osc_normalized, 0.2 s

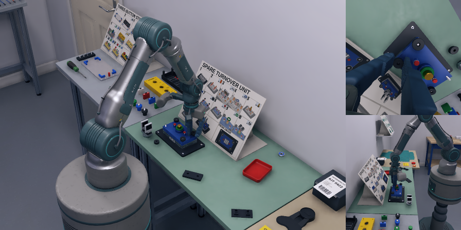R 518 8 926, 0 0 -100, -27 96 0, 23. Base. Camera -745 -1081 2218, 59 56 -58, 68 -74 -2

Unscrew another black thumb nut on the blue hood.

[-0.023, -0.016, 0.001, -0.003, 0.008, 0.717, 0.99, 0.000, 0.000, 0.000]
